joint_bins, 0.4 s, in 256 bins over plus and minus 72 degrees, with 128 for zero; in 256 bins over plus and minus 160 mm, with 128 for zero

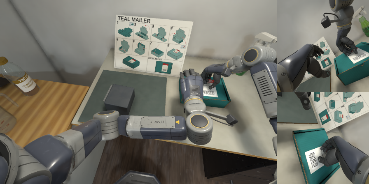R joints 46 63 -57 73 66 -82 -26, 581 -271 982, -9 -8 -99, 76 63 -12, 25, tips 15 28 124, 21 69 126, 4 66 125, -12 67 121, -27 69 109. L joints -21 47 -64 88 -37 -93 73, 493 -154 1056, 68 -1 -73, -73 2 -68, 70, tips 15 -4 124, 21 -89 125, 4 -89 125, -13 -90 121, -28 -92 108. Torso joints 620. Base. Head 8 52. Camera 108 9 1474, 61 9 -79, 14 -99 0

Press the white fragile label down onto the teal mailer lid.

141 121 124 148 126 123 134 65 128 128 128 128 126 128 128 128 128 128 128 128 128 128 128 129 127 128 130 128 128 127 186 128 128 128 128 128 128 128 128 128 128 128 128 128 128 128 128 128 128 128 128 128
